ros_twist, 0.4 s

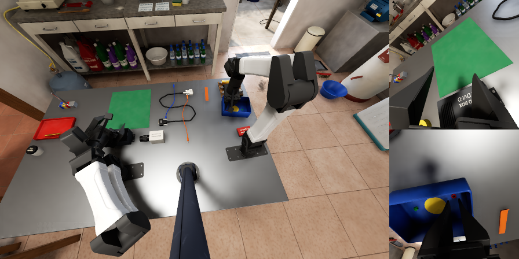R 308 -271 885, 8 0 -100, 24 97 2, 17. L 279 291 960, 86 -5 -50, -40 -67 -62, 75. Camera -97 -11 1476, 46 -8 -89, -18 -98 0

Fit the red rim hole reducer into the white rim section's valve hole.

right_twist: {linear: {x: -0.002, y: 0.000, z: -0.015}, angular: {x: 0.00, y: 0.01, z: 0.00}}
right_gripper: {position: 0.017}
left_twist: {linear: {x: 0.000, y: 0.000, z: 0.000}, angular: {x: 0.00, y: 0.00, z: 0.00}}
left_gripper: {position: 0.075}
